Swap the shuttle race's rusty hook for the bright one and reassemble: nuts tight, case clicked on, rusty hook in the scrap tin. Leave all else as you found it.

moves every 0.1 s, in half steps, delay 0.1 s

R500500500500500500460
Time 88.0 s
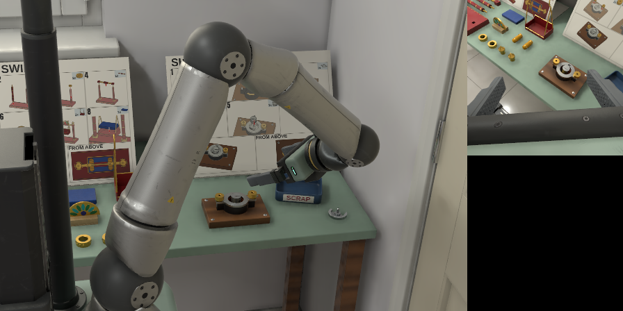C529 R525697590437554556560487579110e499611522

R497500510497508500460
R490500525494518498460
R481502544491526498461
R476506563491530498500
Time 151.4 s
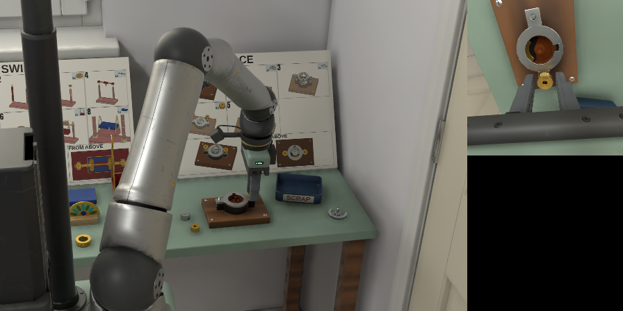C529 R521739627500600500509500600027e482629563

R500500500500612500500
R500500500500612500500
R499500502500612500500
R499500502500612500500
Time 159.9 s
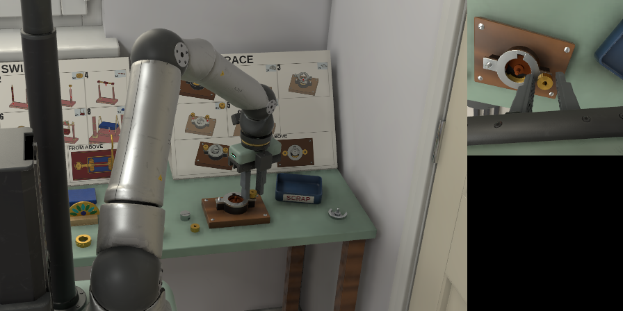C529 R521738627500600500594500533027e472632568

R500500500500612500500
R500500500500612500500
R500500500498612499500
R500500500498582499500
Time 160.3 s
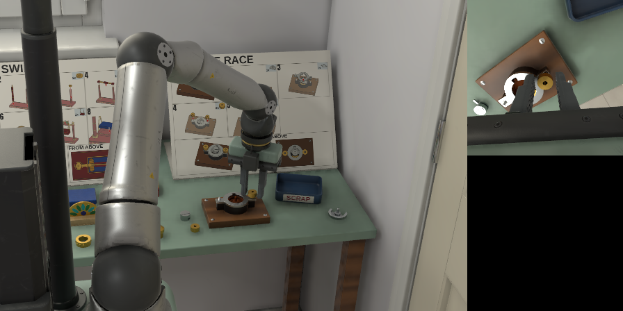C529 R521738627499600500587500450027e465636572

R500500500500536500500
hold
R500500500500500500500
R499500502500500500472
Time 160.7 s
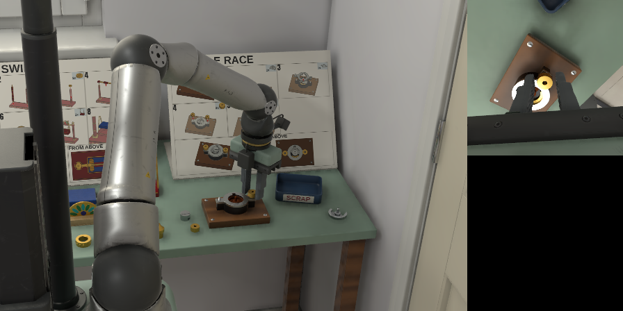C529 R521738627499600500578500437027e464636572

R500500500
hold
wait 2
R500502500500470500500
R500502500500422500500
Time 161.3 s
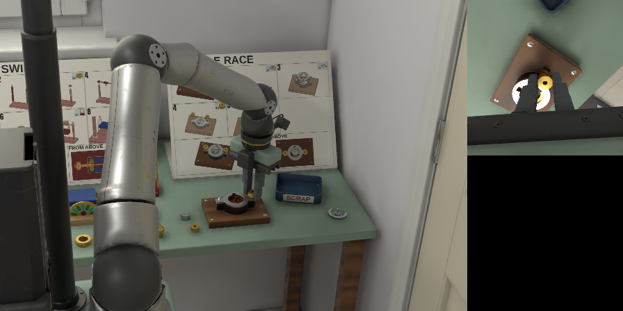C529 R521738627499600500579500439018e465636572

R500500500500396500500
R500500500500388500500e526486485
R500500500500386500500
R500500500500388500500
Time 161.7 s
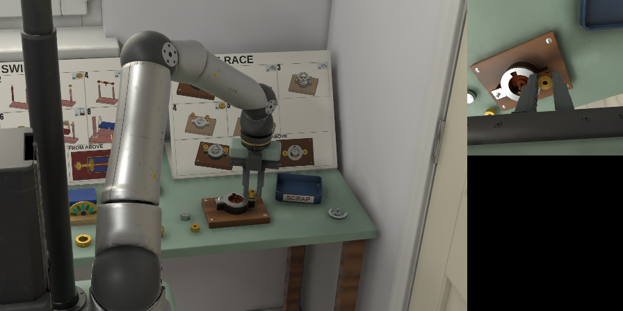C529 R521738627500600499599500513018e471633568

R500500500500388500500
R500500500500388500500
R500500500500388500500
R500500500500386500500
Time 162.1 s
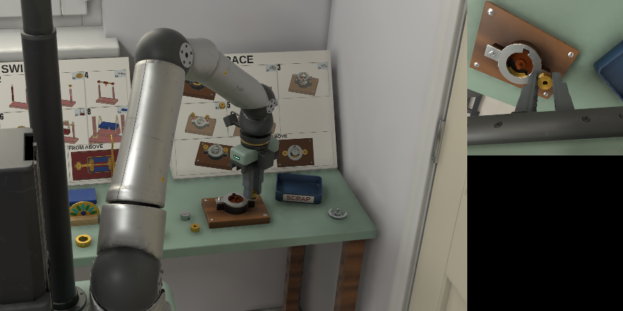C529 R521738627501600499555500584018e478630565

R500500500500386500500
R500500500499388502500
R500500500499388502500
R502500501500388500500
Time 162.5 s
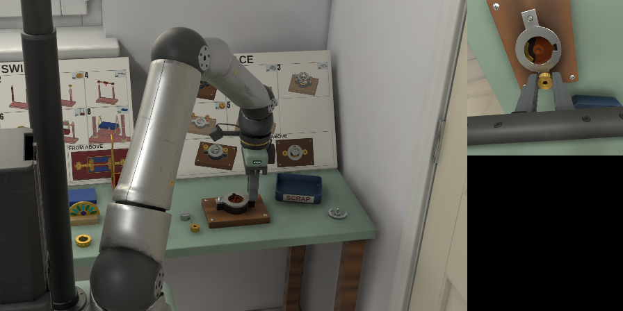C529 R521738627501600500482500598018e484629562

R502498501500388500500e527498489
R502498501500388500500
R502498501500386500500
R502498501500388500500
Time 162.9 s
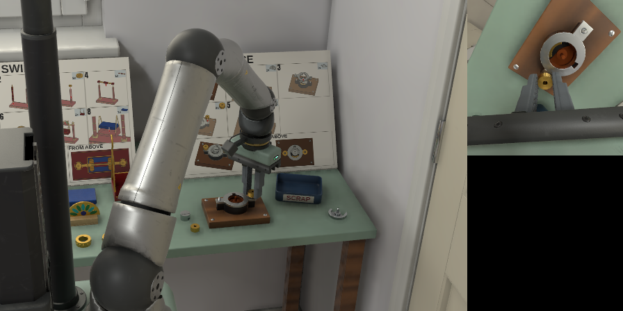C529 R521738627500600500409500541018e492628558

R502498501500388500500
R502498501500388500500
R500498500500388500500
R499498502500388500500
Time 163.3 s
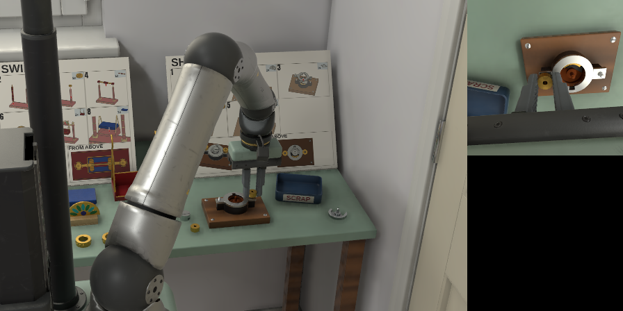C529 R521738627500600500409500458018e500629555

R499498502500386500500
R500498500500386500500e527506489
R500498500500388500500
R500498500500388500500
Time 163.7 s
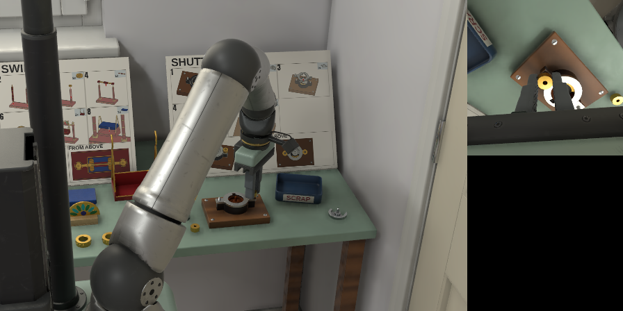C529 R521738627500600500474500404018e506630552

R500498500500388500500
R500498500499388502500
R500496500499388502500
R500498500500388500500
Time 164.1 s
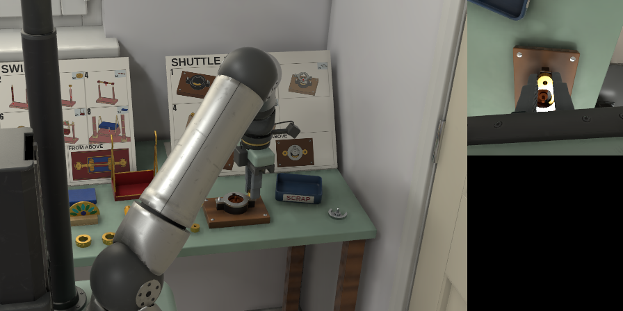C529 R521738627500600500556500417018e514633550

R500502500500418500500
R500502500500464500500
hold
hold
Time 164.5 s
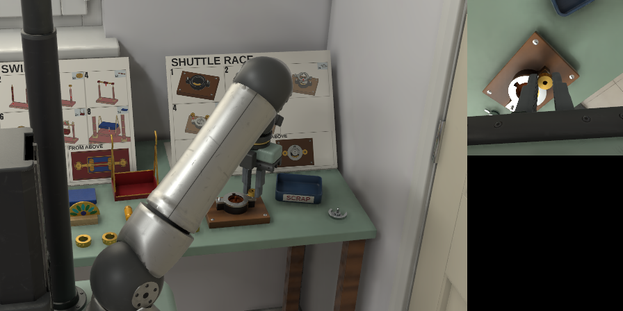C529 R521738627500600500588500453018e518635548

R500496500
R500486500500502500500
R500474500500508500500
R499472504500538500500
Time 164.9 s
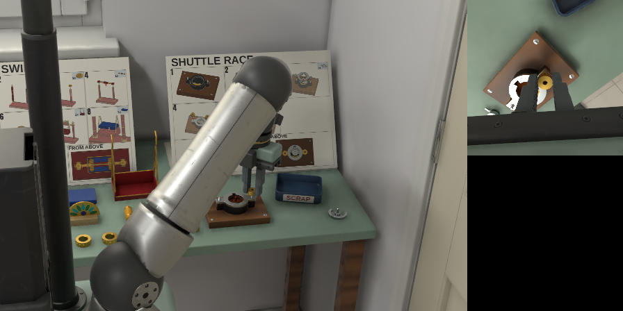C529 R521736627500600500588500452018e517634548

R497476513500568500500
R494486523500584500500
R493494530500592500500
R491500536500596500500
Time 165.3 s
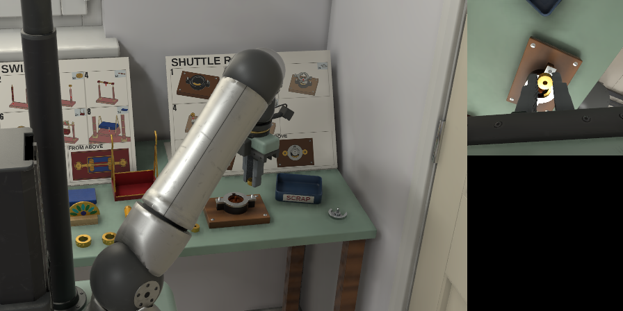C529 R520731631500600500551500414018e511632551

R490504541500600500500
R488512542500602500500
R490518541500604500500
R491522539501604498500
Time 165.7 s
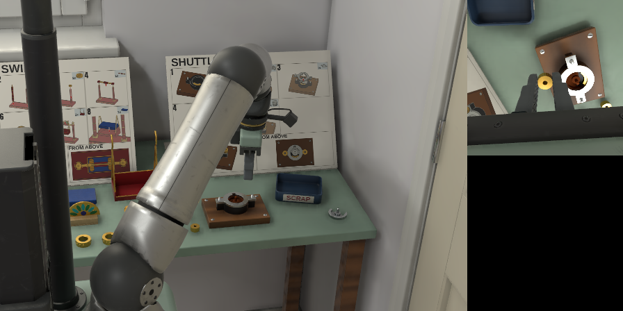C529 R518733640499600500477500403018e505636560

R492528532501602498500
R494532523500602500500
R496534517500600500500
R498532512500594500500e470514527
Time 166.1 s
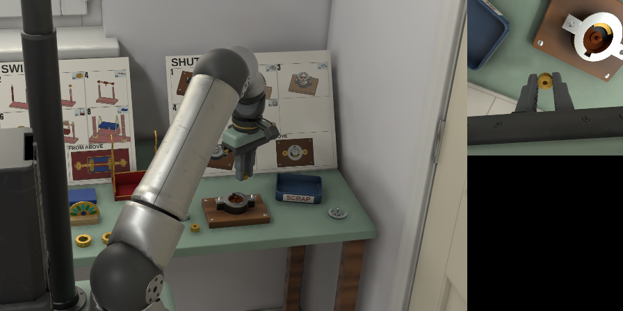C529 R516739646500600500415500447018e498641568

R498528506500588500500
R500528503501574498500
R500528500501554498500
R500524500500530500500
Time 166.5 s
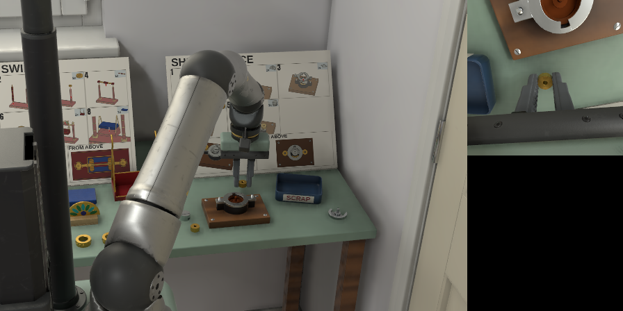C529 R516746648501600500400501506018e494643572

R500518500
R500510500
R500504500
hold
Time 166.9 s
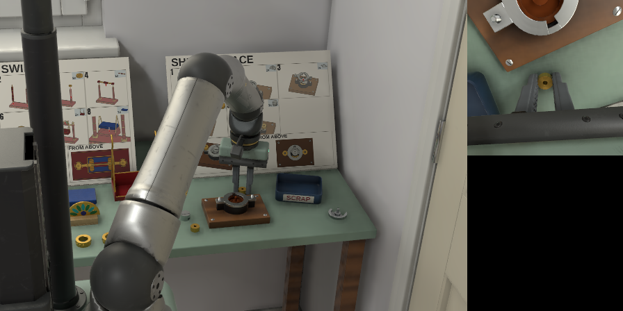C529 R516749648500600500401500514018e494644573

hold
R500502500500500500510
hold
hold
hold
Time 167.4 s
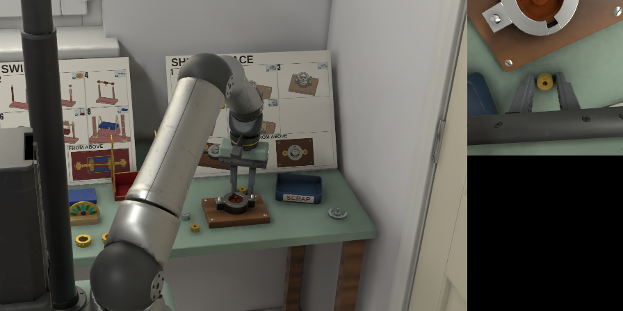C529 R516750648500600500401500514028e494644573

R500490500
R500474500500502500500
R500464500500524500500
R500464497500558500500
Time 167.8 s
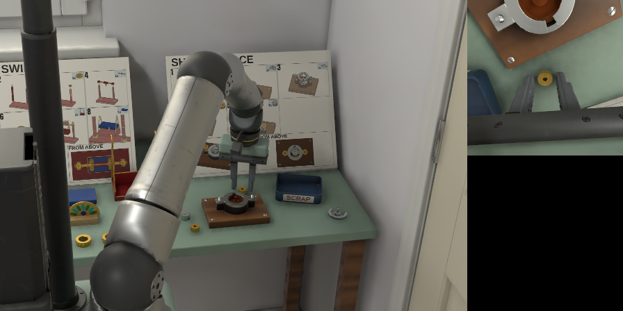C529 R516745648500600500402500522028e493642572

R498464493500584500540
R497462485500596500540
R493464474495596506540
R488466461489596517540
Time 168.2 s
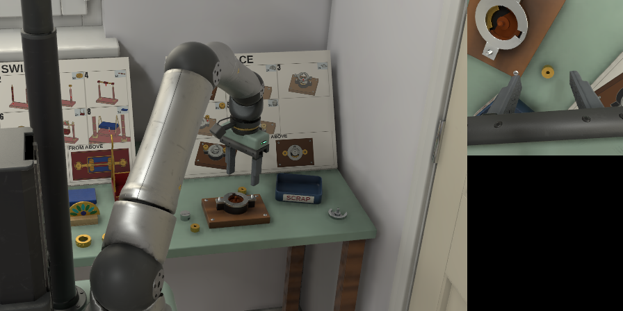C529 R515737644498600499438500579073e487637570

R485472456487594528500
R484480453491594536500
R485488456496594539500
R487492463502594538500
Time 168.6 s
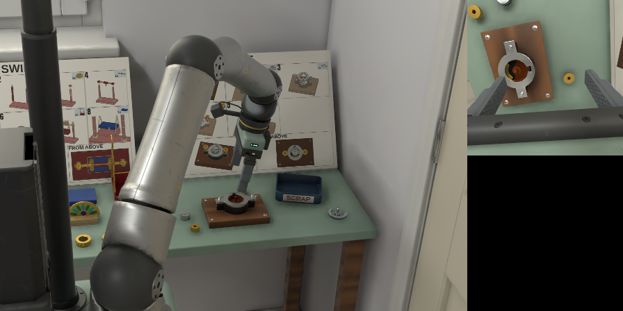C529 R511732634473596503507499600104e490631563

R492494470511594537500e515460447
R496496473516592534500
R499498479521588531500
R502502486525586526500
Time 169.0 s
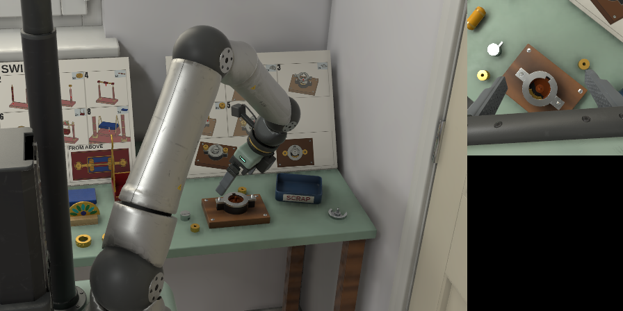C529 R510731629462585538570500571104e493622550

R503504490524576518500
R502504494522560511500
R504504498519548508500
R504504498513538506500
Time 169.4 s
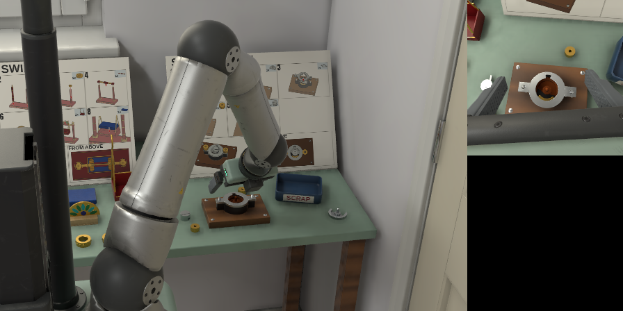C529 R511732627480573566596500530104e495618541

R503502500507520504500
hold
R500500500500502500500
hold
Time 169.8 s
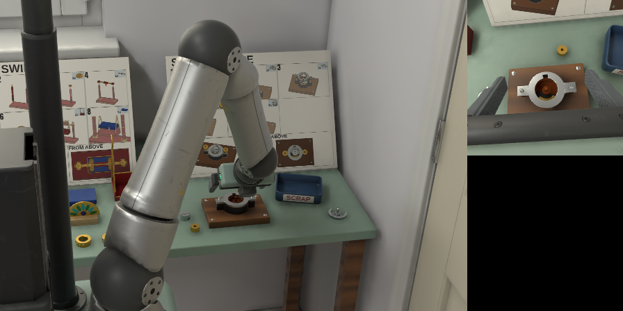C529 R511733627485570570598501520104e495617540

hold
R500516503
R499530502
R500530500
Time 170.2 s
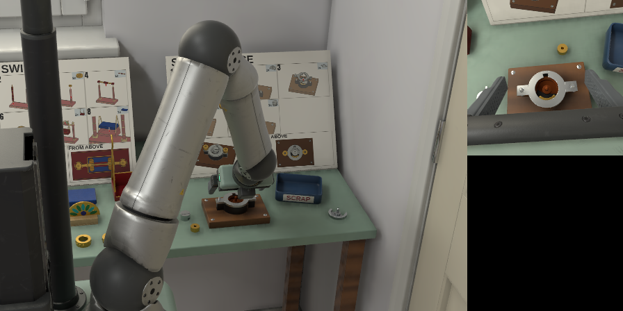C529 R511736627485570569598501520104e496619543

R500522500
R500512500
hold
hold
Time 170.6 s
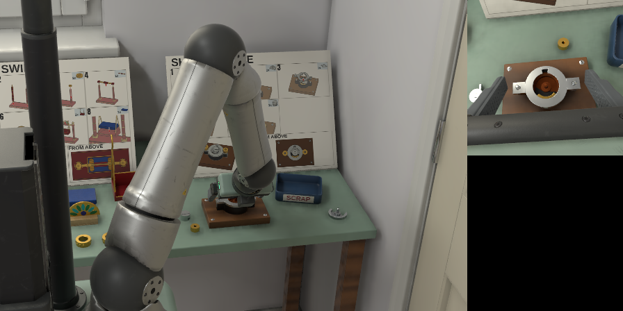C529 R511739627485570570598500520104e498620544

R500500500500500500460
R500500500500500500460
R500500500500500500460
R500500500500500500490
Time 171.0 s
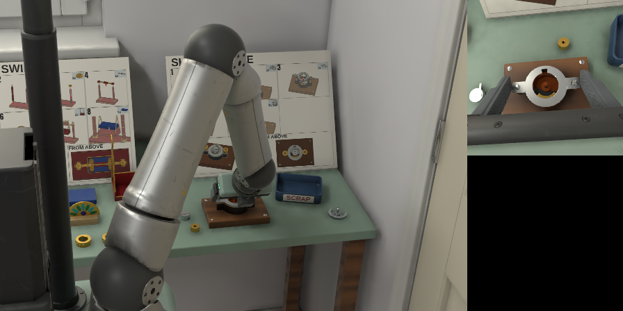C529 R511739627485570570598500520091e498620544

R500500500500500500490
R500500500500500500490
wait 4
R500488500
R500474503
R497462513
R494458529
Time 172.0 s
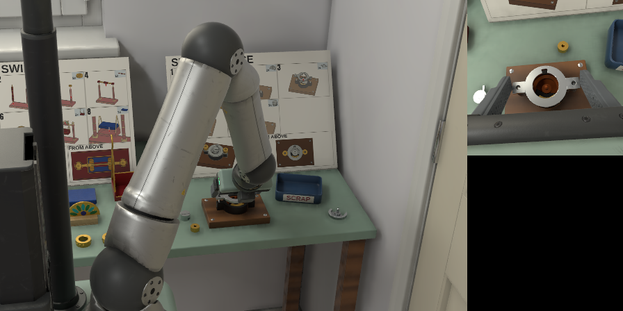C529 R511734628485570570598500520091e496618542

R488472558
R482492584
R480510596
R480520596
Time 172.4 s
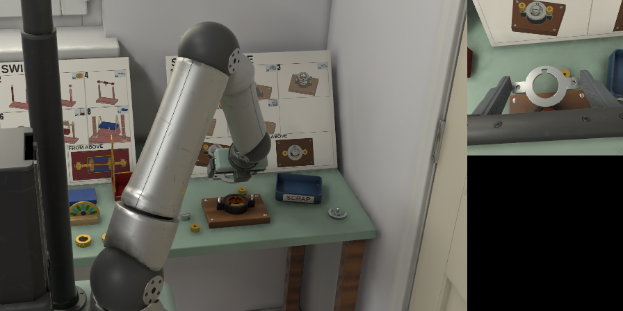C529 R507731644485571569598501520091e496622548

R484540578
R490556556
R494560532
R497552513
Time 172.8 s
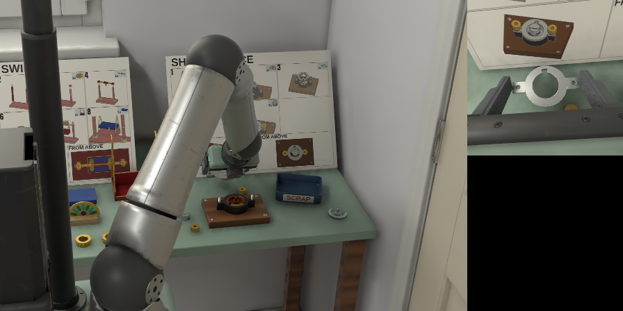C529 R505742658485571569598501520091e498632560

R500538503
R500524500
hold
R501502498
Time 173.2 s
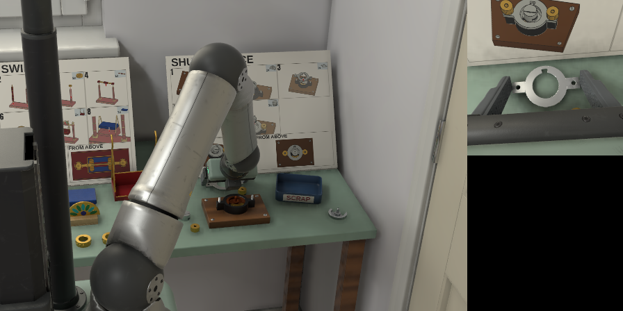C529 R505748658485570570598500520091e499635563

hold
hold
R500502500500500500513
hold
hold
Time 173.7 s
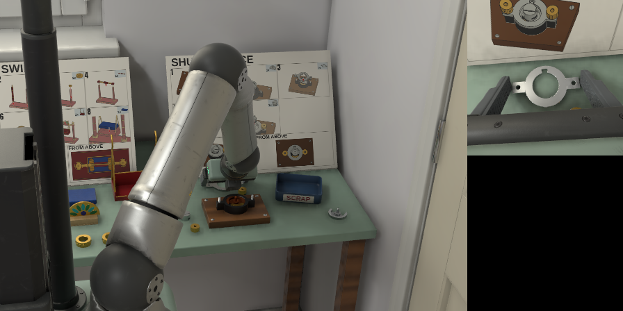C529 R505748658485570570598500520104e499636563

hold
R500496500
R500484500
R500468497
R502448491
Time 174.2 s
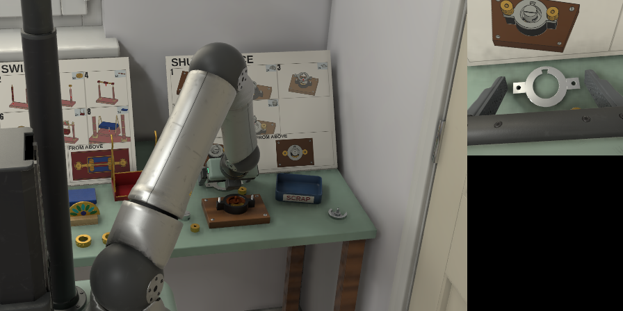C529 R505746658485570570598500520104e499633561

R504436480500500500460
R511440452500500500460
R515452426500500500460
R519470412500500500478
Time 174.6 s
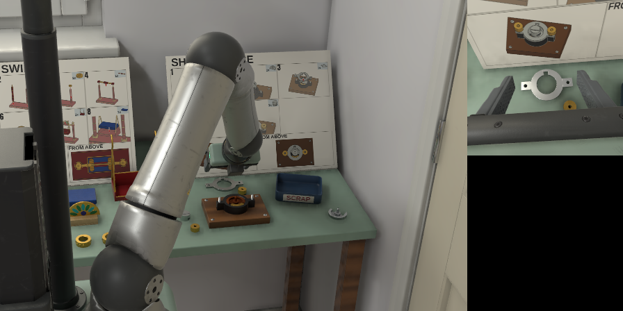C529 R506733650486570570598500520063e497623549

R519488409
R515500419
R513502435
R509508458
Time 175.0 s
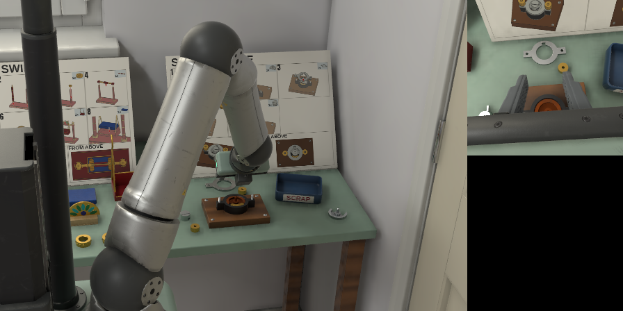C529 R510730632486570570598500520046e496617540

R505510475
hold
hold
R500502500
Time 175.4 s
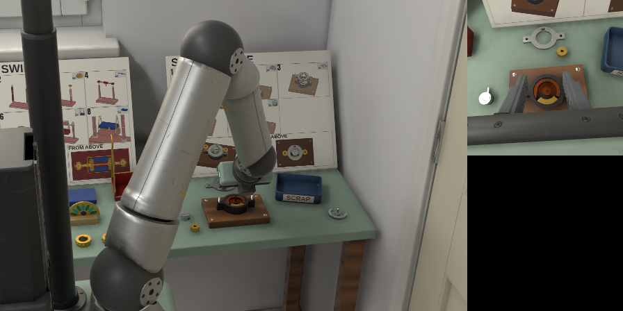C529 R511732627486570570598500520046e496617539

hold
R500502500500500500472
R500510500
R500518500
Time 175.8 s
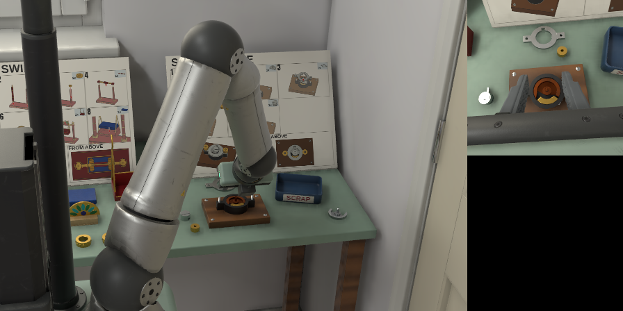C529 R511732627486570570598500520028e497617539

R500524500
R500526500
R501522498
R501514498
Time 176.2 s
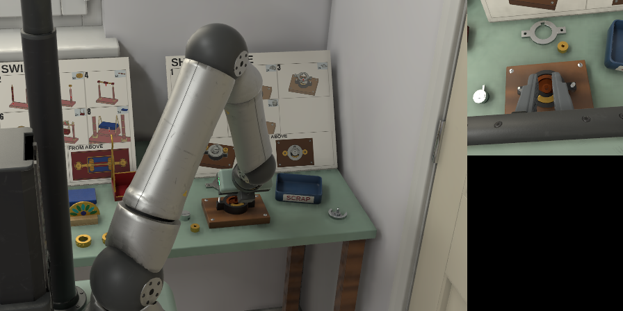C529 R511738627485570570598500520018e499620543

R500508500
hold
hold
R500498500500500500482
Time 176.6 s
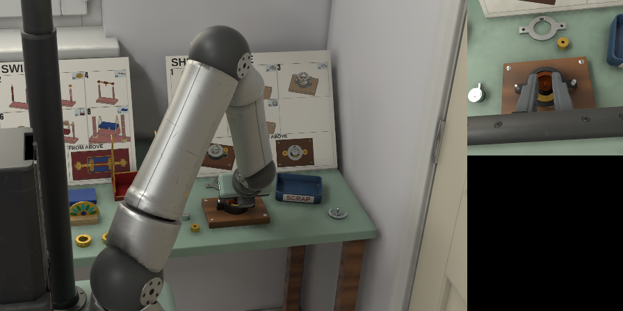C529 R511739627486570570598500520018e499620543

hold
R500500500
hold
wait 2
R500484500
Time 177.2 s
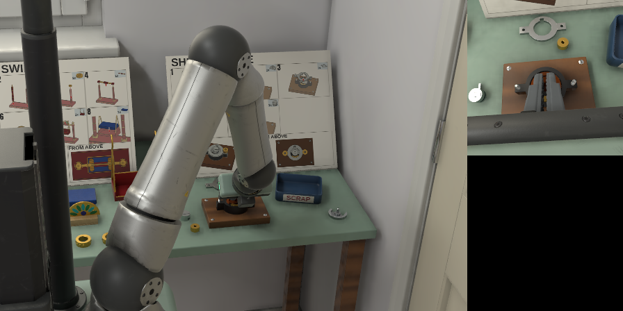C529 R511739627486570570598500520003e499620543

R503468503
R518458510e488486483
R538458524e496494489
R560474540e516512508
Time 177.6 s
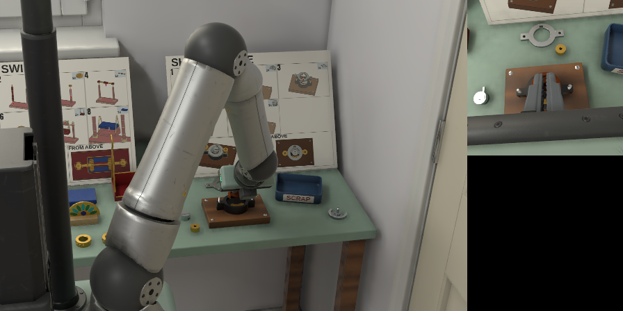C529 R514732629486570570598500520003e498618540

R583492551e532530527
R589500556e536540538
R589498556
R587500555
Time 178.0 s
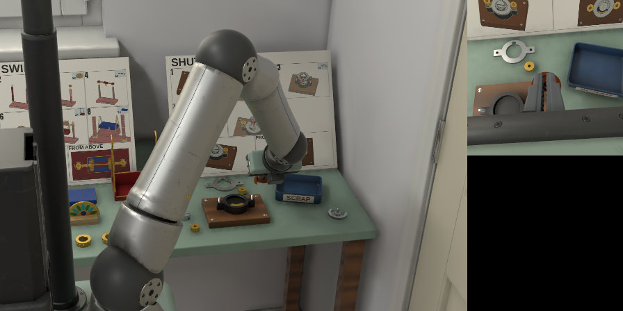C529 R532730640485570569598500521003e505626547

R584504552
R568514544
R550524531
R527528517
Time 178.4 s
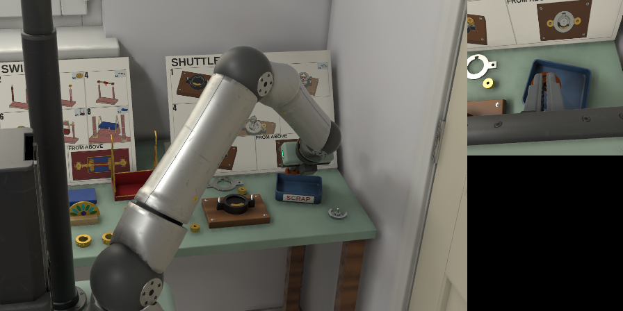C529 R548732650485570569598500521003e512636555

R511524506
R502512501500500500500
hold
hold
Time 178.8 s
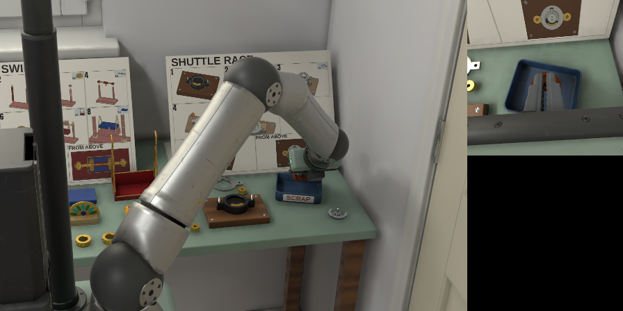C529 R551736652485570570598500520003e514638556

hold
R500514500
R500526500
R500536500
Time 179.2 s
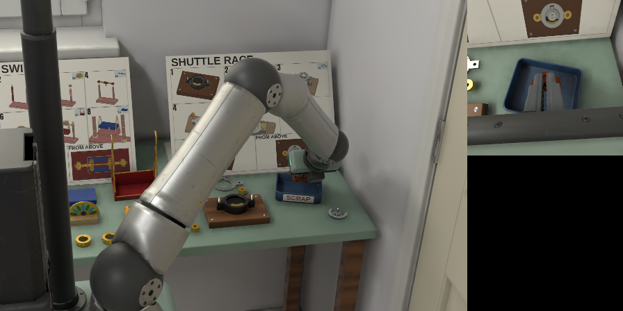C529 R550739652485570569598500520003e515640557

R500536500
R501530498
R501520498
hold
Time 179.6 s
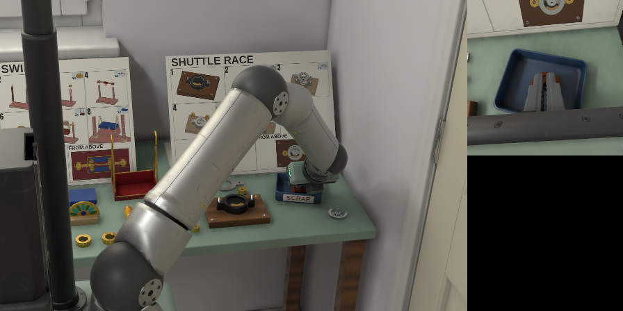C529 R551745651485570570598500520003e517643558

hold
hold
R499502502500500500514
hold
hold
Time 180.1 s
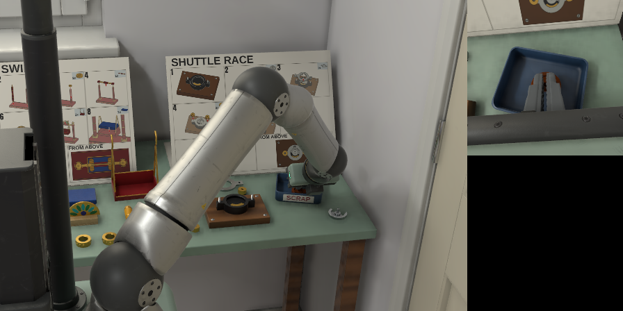C529 R550746651485570570598500520018e518644558

hold
R500492500
R500476500
R501458496
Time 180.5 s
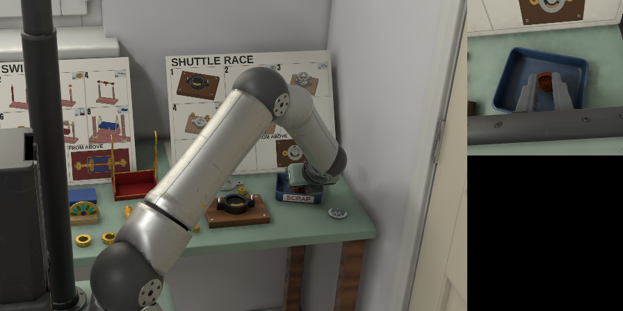C529 R550744652485570570598500520017e517642557

R503442490500502500500
R510444469500504500500
R523460435500506500500e488458461
R533482413500508500530
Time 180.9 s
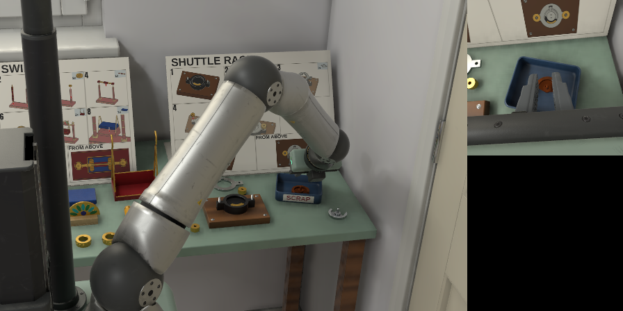C529 R552733646487570570598500518017e513634551

R531494409500508500500
R528500417499508502500
R525500430500508500500
R519500449500506500500
